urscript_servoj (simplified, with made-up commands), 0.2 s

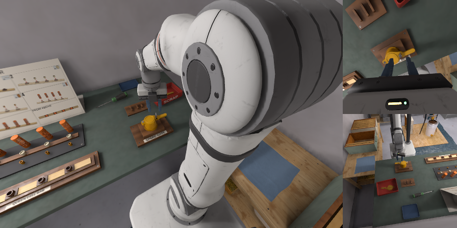R joints 6 -6 124 0 62 -162, 398 -37 142, 0 0 -100, -40 -92 -1, 35. Torso joints 390. Camera -9 107 562, 59 -33 -73, -49 -87 0
servoj([0.1030, -0.1074, 2.1586, 0.0028, 1.0888, -2.8330])
rq_move(175)
set_torso([0.390])

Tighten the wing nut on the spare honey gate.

servoj([0.0991, -0.0992, 2.1794, -0.0049, 1.0615, -2.8428])
